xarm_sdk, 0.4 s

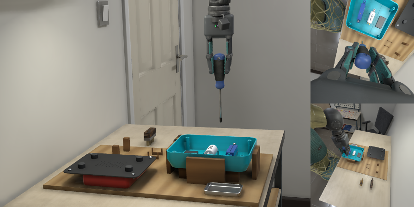R 585 -87 1138, 0 0 -100, 100 2 0, 31. Base. Camera 394 1362 1339, 25 -95 -20, -97 -25 -4
arm.set_servo_cartesian([584.6, -87.0, 1137.5, 179.8, 0.1, 91.2])
arm.set_gripper_position(234)
base.move(0.0, 0.0, 0.0)

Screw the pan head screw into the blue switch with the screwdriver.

arm.set_servo_cartesian([578.1, -72.5, 1135.6, 180.0, 0.1, 140.1])
arm.set_gripper_position(2)
base.move(-0.1, 0.1, 0.0)
